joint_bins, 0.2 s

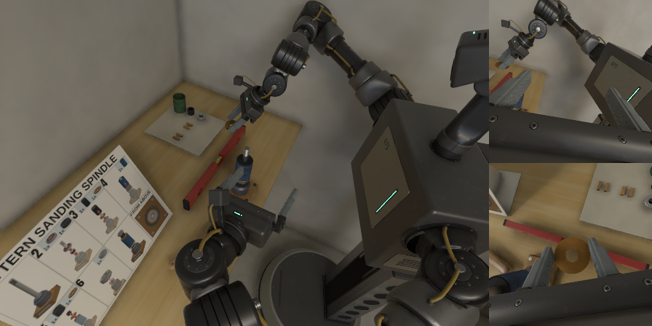R joints 114 41 -103 126 -72 -16 -19, 552 -226 215, 55 12 -82, 22 -98 0, 51. L joints 66 45 -30 108 -59 55 -96, 431 150 400, -37 -93 -7, -92 36 14, 110. Torso joints 783. Camera 473 477 829, 1 -66 -75, -98 -15 11

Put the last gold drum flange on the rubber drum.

139 119 134 136 134 143 121 86 128 128 128 128 128 128 128 255 127
